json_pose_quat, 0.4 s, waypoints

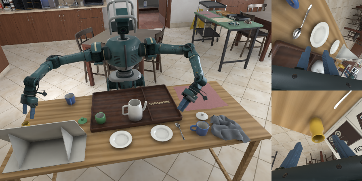R 484 -657 136, 32 -29 -90, 70 71 2, 76. L 618 277 134, 30 -64 -71, 31 -64 71, 30. Base. Camera 1436 -107 863, -82 11 -56, 16 99 -4
{"right": {"position": [0.484, -0.657, 0.136], "rotation": [0.206, 0.372, 0.902, -0.076], "gripper": 0.076}, "left": {"position": [0.618, 0.277, 0.134], "rotation": [0.373, 0.901, 0.205, 0.083], "gripper": 0.030}, "base": [0.000, 0.000, 0.000]}

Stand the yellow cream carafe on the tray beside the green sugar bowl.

{"right": {"position": [0.514, -0.684, 0.043], "rotation": [0.206, 0.377, 0.900, -0.077]}}
